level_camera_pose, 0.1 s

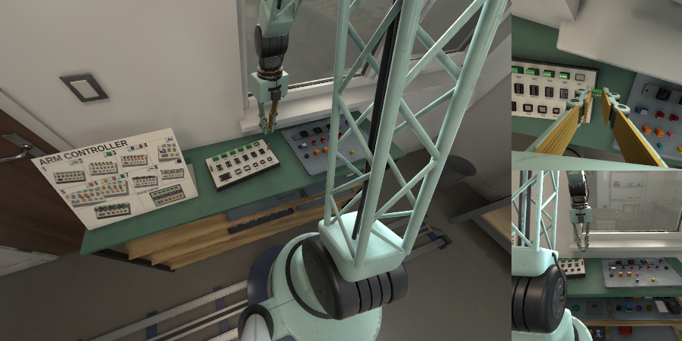R 56 532 621, 3 100 0, 90 -3 44, 21. Base. Camera 1495, 0 82 58, 100 0 0
R514633405503600500590497544021 B500500500

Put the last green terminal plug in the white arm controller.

R504640404500600500590500545011
